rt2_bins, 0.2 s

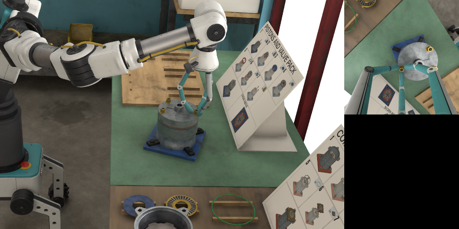R 662 -493 128, 0 0 -100, -31 95 0, 18, tips 0 -15 199, 13 7 199, -13 8 199. Base. Camera 353 -1747 908, 16 83 -53, 99 -13 9

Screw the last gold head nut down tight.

0 128 128 128 129 127 207 226 128 128 128 128 128 128 127 128 129 128 128 128
